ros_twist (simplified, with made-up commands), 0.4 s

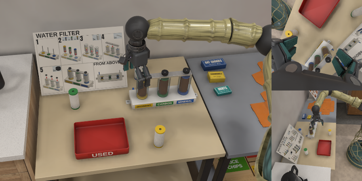R 733 -347 257, -1 0 -100, 92 -39 -1, 112. Camera 135 426 1132, 44 -57 -70, -78 -63 2

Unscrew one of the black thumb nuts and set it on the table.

twist: {linear: {x: 0.084, y: -0.204, z: -0.022}, angular: {x: 0.01, y: -0.01, z: -0.56}}
gripper: {position: 0.112}
